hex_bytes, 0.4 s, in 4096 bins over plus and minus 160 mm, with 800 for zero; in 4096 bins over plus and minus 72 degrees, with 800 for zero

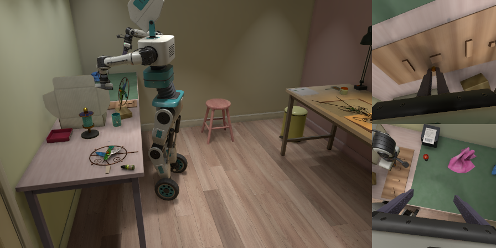R -554 507 2306, -33 94 -8, -24 0 97, 128. L -655 770 1967, 1 91 -42, 100 0 2, 13. Base. Camera 1579, -1 43 90, 100 2 0

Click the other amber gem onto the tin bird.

8008008008008008000005227735438248187FBFF2800800800
